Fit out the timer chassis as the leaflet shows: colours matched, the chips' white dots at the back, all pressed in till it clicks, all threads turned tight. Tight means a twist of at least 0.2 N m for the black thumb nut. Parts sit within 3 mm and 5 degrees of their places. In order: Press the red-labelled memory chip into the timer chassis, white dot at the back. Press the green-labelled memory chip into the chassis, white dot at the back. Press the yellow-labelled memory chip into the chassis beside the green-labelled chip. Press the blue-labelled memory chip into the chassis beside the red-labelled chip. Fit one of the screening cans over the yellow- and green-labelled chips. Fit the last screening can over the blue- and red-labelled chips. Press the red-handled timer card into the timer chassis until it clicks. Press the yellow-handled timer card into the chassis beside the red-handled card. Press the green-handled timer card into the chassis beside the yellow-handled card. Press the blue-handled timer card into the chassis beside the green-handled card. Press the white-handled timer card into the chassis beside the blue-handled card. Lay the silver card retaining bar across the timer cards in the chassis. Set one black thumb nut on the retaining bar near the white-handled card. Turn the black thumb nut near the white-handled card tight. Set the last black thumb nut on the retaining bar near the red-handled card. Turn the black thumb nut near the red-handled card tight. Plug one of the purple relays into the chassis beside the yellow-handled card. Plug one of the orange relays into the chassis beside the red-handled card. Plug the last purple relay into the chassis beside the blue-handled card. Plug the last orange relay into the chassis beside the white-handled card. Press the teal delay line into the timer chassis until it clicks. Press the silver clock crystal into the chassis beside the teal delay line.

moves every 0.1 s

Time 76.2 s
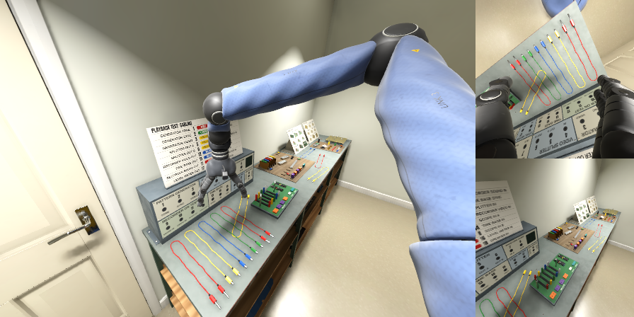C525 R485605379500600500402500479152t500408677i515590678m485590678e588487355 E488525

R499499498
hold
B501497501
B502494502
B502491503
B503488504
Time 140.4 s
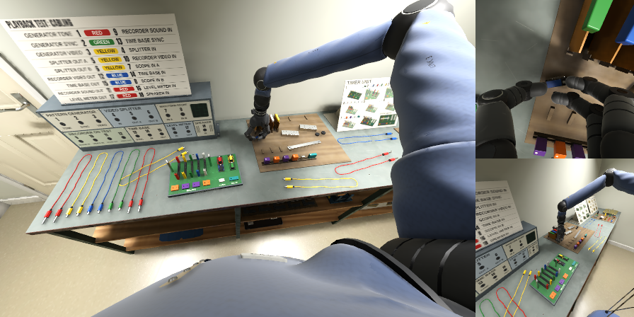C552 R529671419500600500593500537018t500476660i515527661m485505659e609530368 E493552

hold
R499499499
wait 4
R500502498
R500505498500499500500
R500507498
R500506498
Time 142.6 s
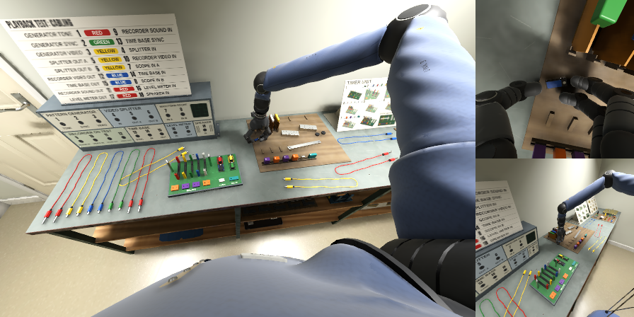C552 R529675419500600500593500537042t500466660i515537666m485523660e609533369 E493552

Rt500500499i500496495
Rt500501499i500495496
hold
hold
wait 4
R500497499
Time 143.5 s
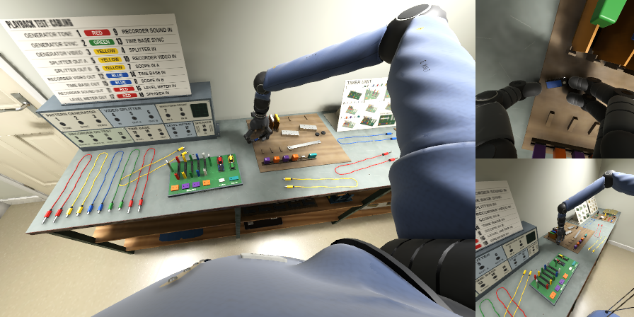C552 R529675419500600500593500537043t500467658i515532660m485532660e609533369 E493552

R500492499
R499487499t500505500i500495499m500496500
R499484499500502500500t500506500m500495500
R499485499500505500500i500495500
R499489500500511500500t500503500i500495500m500495500
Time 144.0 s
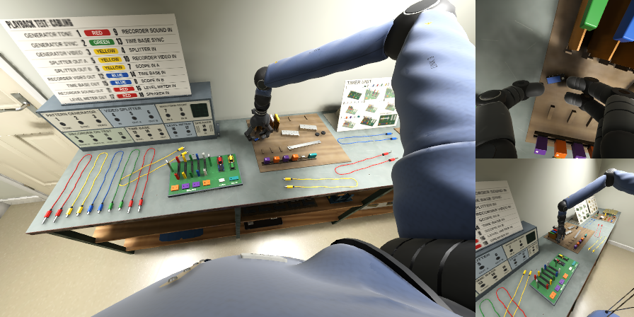C552 R530670419500600500594500534033t500472658i515528660m485528660e610530368 E493552

R499494500500516500500t500502500i500495500m500495500
R499496500500523499500t500502500
R499496500500527499500t500503500
R499496500500530500500t500500499e503508500
R500496499500531500500t500502500e505507499
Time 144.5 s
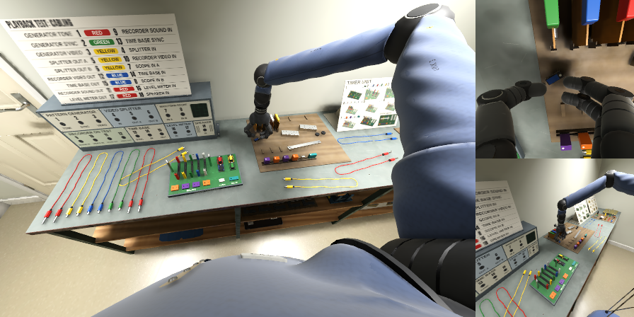C552 R529668420500600500600500493025t500475658i515523660m485523660e612532368 E493552

R499495499501532500500t500500499i500499500m500499500
R499495500501531500500t500501500i500500501
R499496500500530500500
R499496500500527499500
R498496500500525499500t500500501
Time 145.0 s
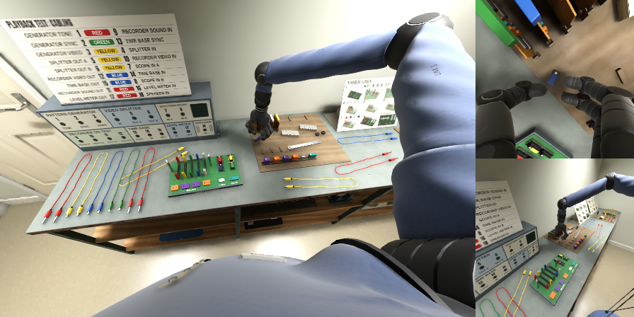C552 R529666420500600500582500442024t500476658i515523661m485522660e614536367 E493552

R499496500500522500500
R499497500500518500500m500501500
R499497500500514500500e498502501
R499500501500509500500
R499503502500505500500
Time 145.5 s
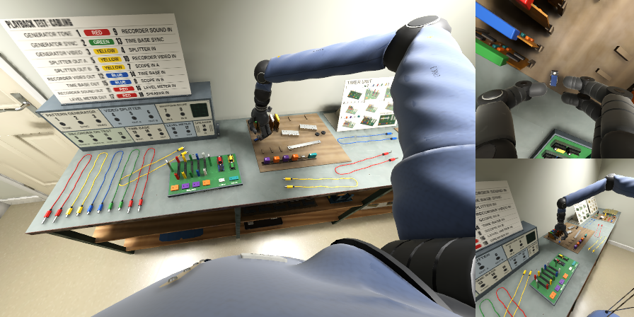C552 R529665421500600500561500420025t500476659i515523661m485523660e614537367 E493552

R499506501
R499506500
R499504499
R499501499
hold
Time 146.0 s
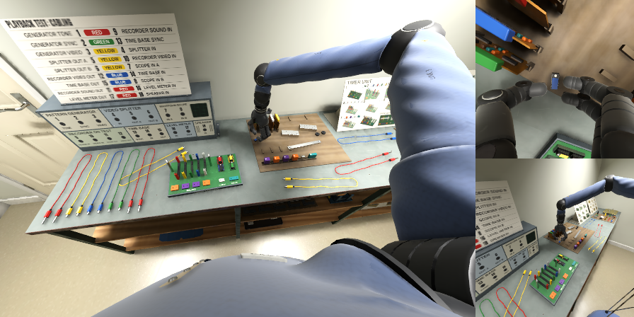C552 R529668421500600500559500420025t500476659i515523661m485523660e614540368 E493552

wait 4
R499499499
hold
hold
hold
R500503498500501500500
R500509498500502500500
R499512498
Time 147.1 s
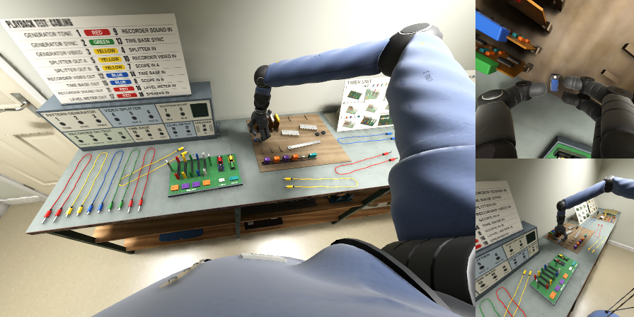C552 R529671421500600499558500419025t500476659i515523661m485523660e614541368 E493552

R499512498
R499509498
R500505499501501500500
R499501499
hold
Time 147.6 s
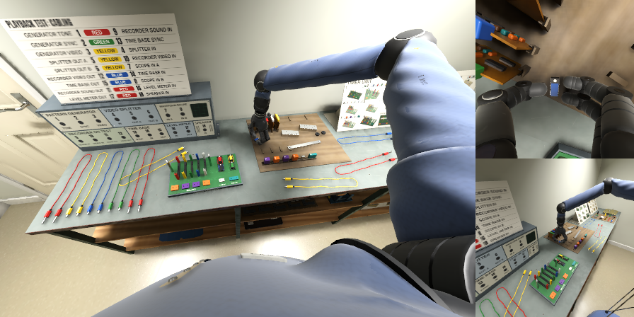C552 R529675421500600500557500418025t500476659i515523661m485523660e613544368 E493552

hold
Rt500504500i500495500m500496501
Rt500505500i500494500
Rt500505500i500494499m500495500
Rt500504500i500494500m500494500
Rt500503500i500495500m500495500
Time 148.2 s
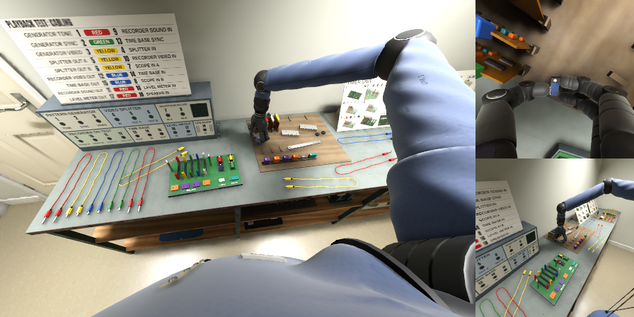C552 R529675421500600500557500418013t500481659i515516660m485517660e613544368 E493552

Rt500503500i500495500m500495500
Rt500504500i500494500m500495500
Rt500501499i500498499m500498499
Rt500502498i500498498m500498498
Rt500504497i500496497m500496497
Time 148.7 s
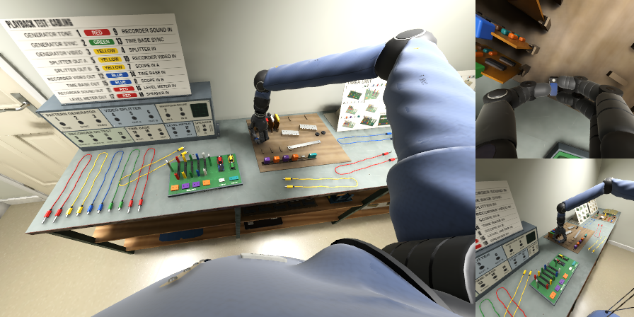C552 R529675421500600500557500418008t500483659i515513661m485514660e613544368 E493552

Rm500496499
R499498499i500496499
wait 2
R500498499t500506498i500495498m500497499
hold
Rt500507496i500494497m500496498
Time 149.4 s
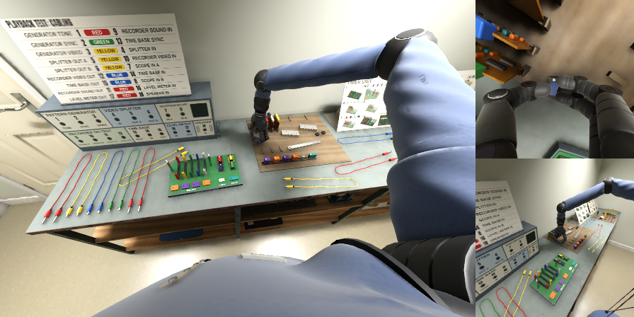C552 R529675421500600500557500418007t500483659i515512661m485512660e613544368 E493552

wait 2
Rt500508495i500493496m500494497
R499498499
hold
Rt500509494i500491495
hold
Rt500510494m500493496
hold
Rt500511493i500490494m500492495
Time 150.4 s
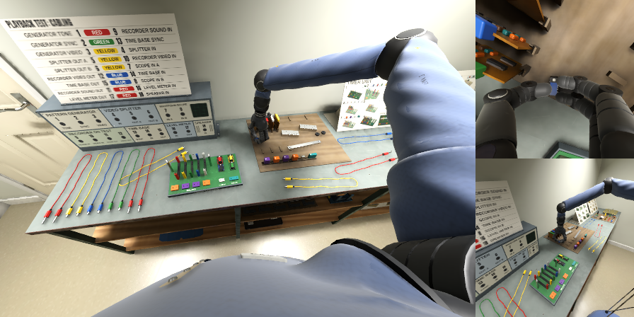C552 R529675421500600500557500418006t500483659i515512661m485512660e613544368 E493552

hold
hold
Rt500513492i500489494m500491495
hold
hold
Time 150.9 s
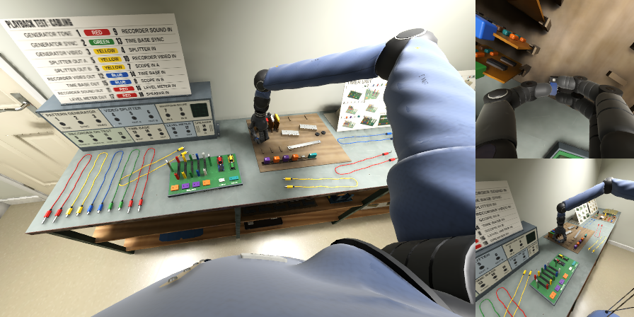C552 R529675421500600500557500418006t500483659i515512661m485512660e613544368 E493552

R499491498t500514491i500488493m500490495
R498484497
R493476493500498500500
R487472487500495499500
R476472476500488499500
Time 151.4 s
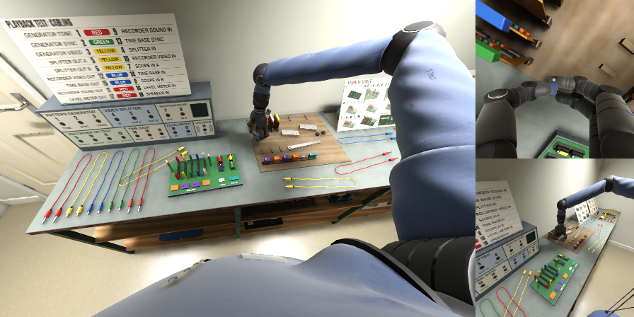C552 R527666418500600500560500420006t500483659i515512661m485512660e614539368 E493552

R467476466499481500500e486483504
R460480458499475500500e480484506
R457483455500472500500e476485507
R455484453500470500500
R456484454499471500500
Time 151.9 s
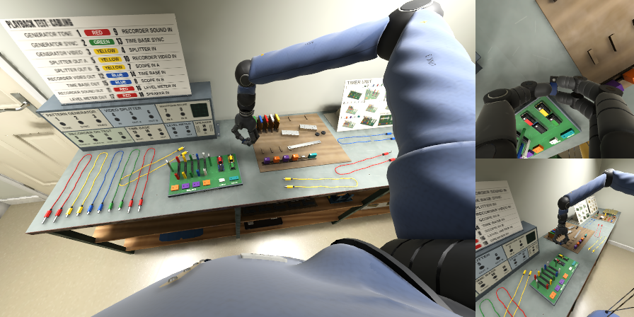C552 R507657398500600501588500453006t500483659i515512661m485512660e604530371 E493552

R457483455499471500500
R458484456499472500500
R462486460499475500500e468488506
R465489464499477500500e469488505
R470495469499481500500
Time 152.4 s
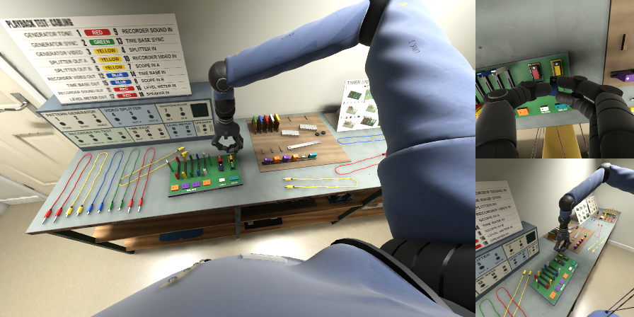C552 R487650377500600501600500499006t500483659i515512661m485512660e587522374 E493552

R475504473499485500500
R482515480499489500500
R488523487500492500500
R493525493500496501500
R496521496
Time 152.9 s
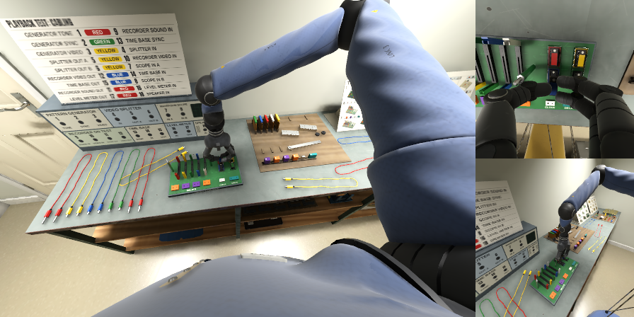C552 R479656368501600500598499518006t500483659i515512661m485512660e576528377 E493552

R499515497
R499510498
R499505499
R499502499
R500500499
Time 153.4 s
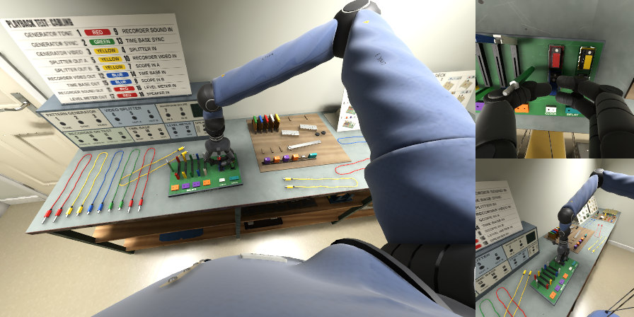C552 R478663367500600500598500518006t500483659i515512661m485512660e576532378 E493552

hold
hold
R499499499
hold
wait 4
R500501498
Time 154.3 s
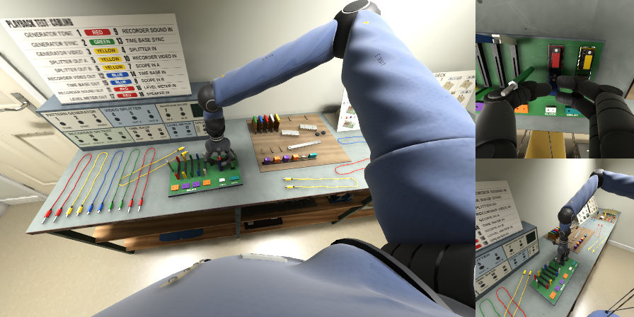C552 R478663368500600500598500518006t500483659i515512661m485512660e576532378 E493552

R500504497
R501506497500499501500
R500506498
R500505499
R499505499
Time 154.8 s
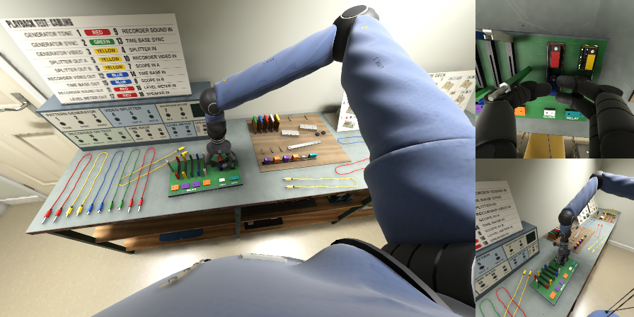C552 R479667367499600500598501519006t500483659i515512661m485512660e577534378 E493552

R499505499
R499505499
R500505499
R500507499
R500510499
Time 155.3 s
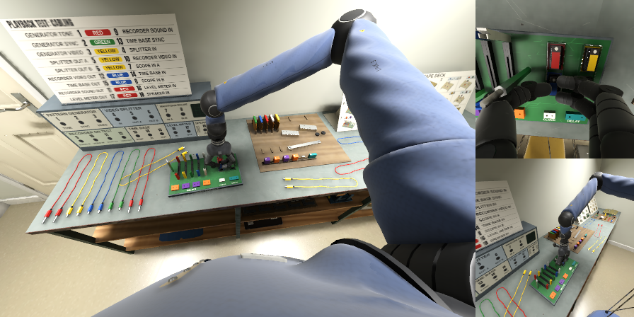C552 R479669367498600500598502519006t500483659i515512660m485512660e577536379 E493552

R500512499e497507501
R500512499i500488494m500489494
R500511499
R500511499
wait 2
R500506499t500507497i500493498m500494498
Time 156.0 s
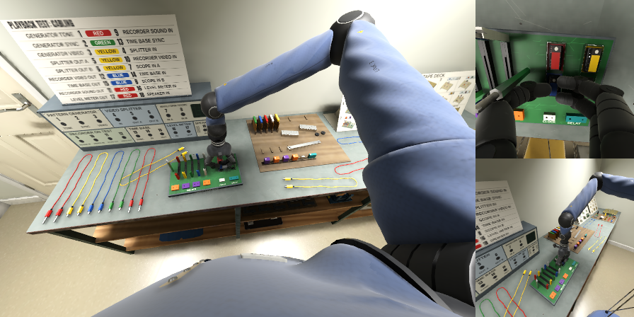C552 R479670368498600500598502519007t500483658i515513659m485513659e576537379 E493552

R500503499t500500501i500499500m500499500
R499501499t500498500i500501500m500501500
R499499499t500497500i500503500m500503500
Rt500495500i500505500m500505500
R500497498i500507501m500506501
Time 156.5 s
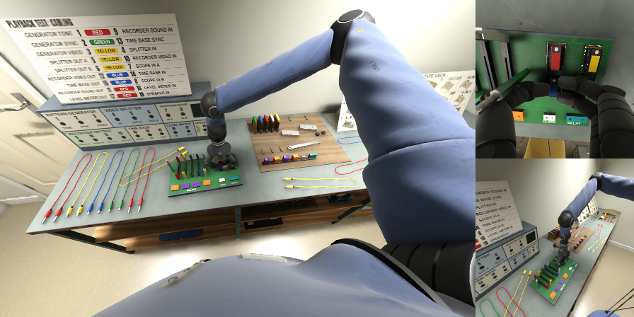C552 R479670367499600500598501519013t500480658i515515659m485515659e576536378 E493552

R500492498m500505501
R499487499
R499479499
R499473499t500500501
R499470499m500501500
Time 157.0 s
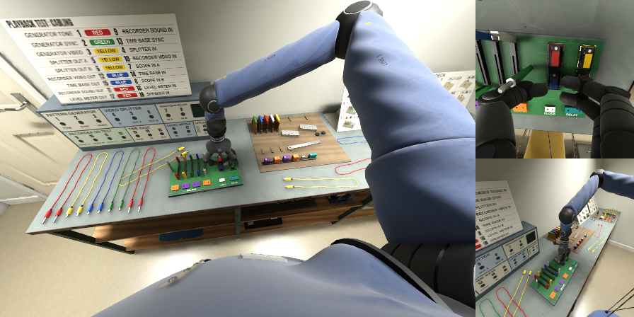C552 R479662367499600500598501519020t500477658i515520660m485520660e578531377 E493552

R499471499
R499475499
R499479499e504486497
R499484499e502488497
R499488499
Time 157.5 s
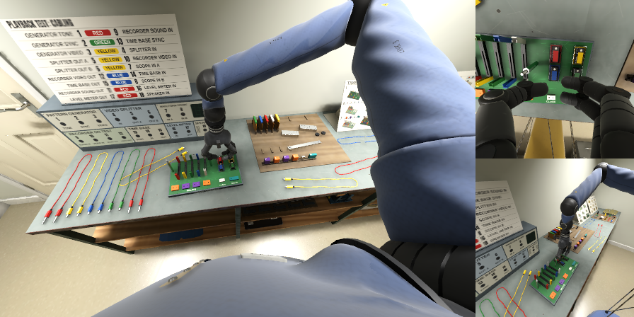C552 R479650367499600500598501519020t500478659i515520660m485520660e579523376 E493552

hold
hold
hold
R499499499
Ri500501501m500501501
Rt500492508i500509508m500508508
